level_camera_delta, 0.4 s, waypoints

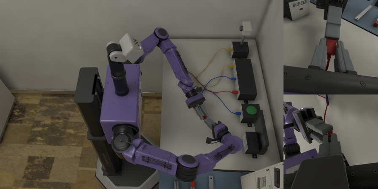R 275 1377 745, -43 34 83, 15 94 -31, 3. L 259 1379 777, 42 31 -85, -90 -1 -44, 20. Base. Camera 2224, -5 83 56, 100 6 0

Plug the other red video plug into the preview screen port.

R500500500500500500524 L500500500500500500480 B500500500
